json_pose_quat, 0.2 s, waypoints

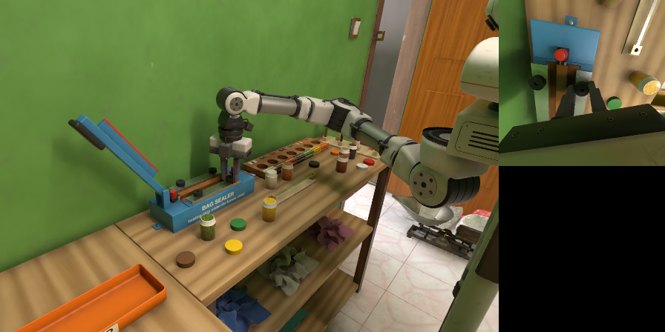R 729 183 85, 1 -1 -100, -93 -38 -1, 25. Base. Camera 149 743 495, 61 -67 -42, -73 -68 4
{"arm": {"position": [0.729, 0.183, 0.085], "rotation": [0.001, 0.830, -0.557, 0.007], "gripper": 0.025}, "base": [0.000, 0.000, 0.000]}

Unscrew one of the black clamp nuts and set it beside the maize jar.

{"arm": {"position": [0.729, 0.185, 0.085], "rotation": [0.005, 0.943, -0.332, 0.007], "gripper": 0.021}}
